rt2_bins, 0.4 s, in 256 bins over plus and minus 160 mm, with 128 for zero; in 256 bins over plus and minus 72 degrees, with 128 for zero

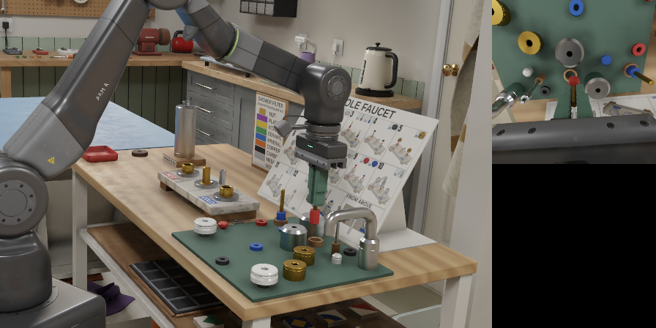R 541 -323 103, 0 0 -100, 46 89 0, 7. Base. Camera -631 -896 495, 82 52 -25, 55 -84 6

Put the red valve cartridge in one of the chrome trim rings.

0 148 189 160 128 128 128 255 128 128 128
